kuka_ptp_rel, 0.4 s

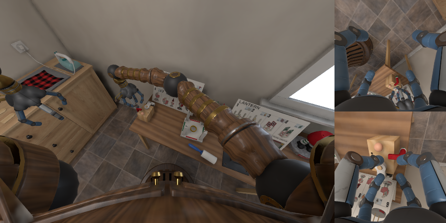R joints -22 78 -93 43 84 -96 46, 637 243 164, -13 -27 -95, 92 32 -22, 47, tips 0 -33 179, 33 0 179, 0 34 179, -34 0 179. L joints 102 86 -86 114 88 -95 -105, 440 649 342, 0 0 -100, 45 89 0, 130, tips 0 75 179, 74 0 179, 0 -74 179, -75 0 179. Torso joints 402. Base. Head 0 57. Camera 106 5 869, 54 0 -84, 0 -100 0

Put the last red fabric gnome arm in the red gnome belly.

R: PTP_REL {A1 -1.94, A2 -3.28, A3 -0.04, A4 -4.22, A5 -2.33, A6 2.93, A7 -2.46}
R: GRIP(47.5)
L: PTP_REL {A1 0.02, A2 0.01, A3 0.01, A4 0.08, A5 0.00, A6 -0.01, A7 0.06}
L: GRIP(130.4)
